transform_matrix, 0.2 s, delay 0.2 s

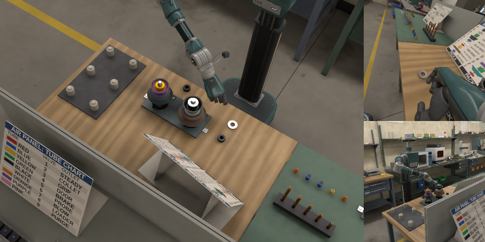R 467 38 929, -25 18 -95, 60 80 0, 31, tips 16 15 107, 16 78 107, 6 44 74, -10 40 66, -22 39 59. Base. Camera 1510 445 2506, -45 -26 -85, -55 83 4
matrix: -0.758 0.604 -0.245 0.467 0.576 0.797 0.183 0.038 0.306 -0.003 -0.952 0.929; gripper: 0.031; thumb: 0.016 0.015 0.107; index: 0.016 0.078 0.107; middle: 0.006 0.044 0.074; ring: -0.010 0.040 0.066; little: -0.022 0.039 0.059
base: 0.000 0.000 0.000

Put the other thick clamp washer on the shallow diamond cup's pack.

matrix: -0.747 0.640 -0.183 0.517 0.620 0.769 0.158 0.116 0.242 0.005 -0.970 0.891; index: 0.015 0.079 0.108; ring: -0.010 0.041 0.066; little: -0.021 0.039 0.059
